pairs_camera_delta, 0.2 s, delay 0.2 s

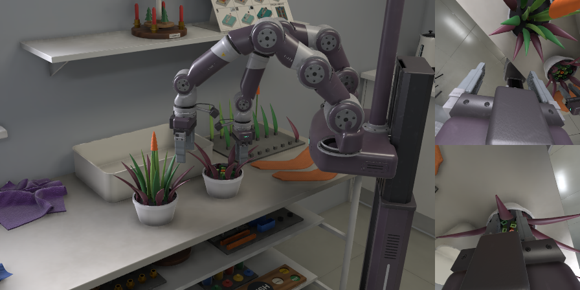R 89 52 1925, -1 93 38, 27 37 -89, 37. L -99 22 1591, -2 92 39, 20 -37 90, 94. Base. Camera 922, 2 -92 -39

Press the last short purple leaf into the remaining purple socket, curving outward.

R: position x=+28 y=-78 z=+21 rotation rx=+0.2 ry=-9.3 rz=-3.8 | L: position x=+1 y=+0 z=+0 rotation rx=-0.1 ry=+0.0 rz=+0.0 | base forward=+0 left=+0 turn_left=+0.0
